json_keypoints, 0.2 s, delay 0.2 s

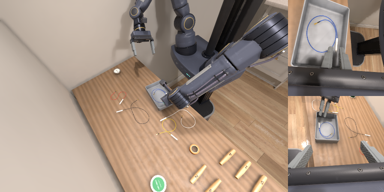R 420 -90 198, 21 77 -60, 95 -4 30, 110. L 404 161 63, -21 -58 -79, -96 -3 27, 13. Camera 675 501 701, -19 -53 -83, -89 45 -8
{"right": {"points": [394.5, -183.1, 269.5, 358.2, -87.9, 178.7, 482.3, -92.8, 217.1]}, "left": {"points": [428.6, 230.4, 157.4, 388.0, 160.7, 67.1, 419.8, 161.8, 58.0]}}

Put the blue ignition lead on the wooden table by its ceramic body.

{"right": {"points": [394.4, -183.0, 269.5, 358.2, -87.7, 178.7, 482.3, -92.6, 217.2]}, "left": {"points": [421.7, 205.6, 130.0, 381.6, 135.1, 40.0, 413.3, 136.5, 30.9]}}
